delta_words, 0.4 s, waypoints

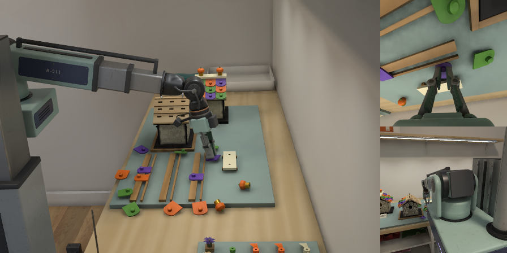R 33 689 1524, 20 98 -8, 37 0 93, 11. Base. Camera 730, -2 36 93, 100 5 0

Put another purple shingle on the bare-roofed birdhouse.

R right 2 up 106 away 40 tipnear 4 cw 19 tipleft 1 close 11 B500500500
